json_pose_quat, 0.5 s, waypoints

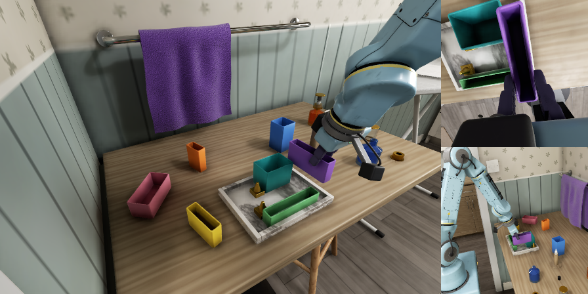R 433 158 115, 34 0 -94, -1 -100 0, 25. Base. Camera 193 512 385, 76 -39 -52, -48 -88 -4
{"arm": {"position": [0.433, 0.158, 0.115], "rotation": [0.000, 0.985, -0.007, 0.174], "gripper": 0.025}, "base": [0.000, 0.000, 0.000]}

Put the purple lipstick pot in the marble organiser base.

{"arm": {"position": [0.433, 0.158, 0.103], "rotation": [0.000, 0.984, -0.007, 0.177], "gripper": 0.016}}
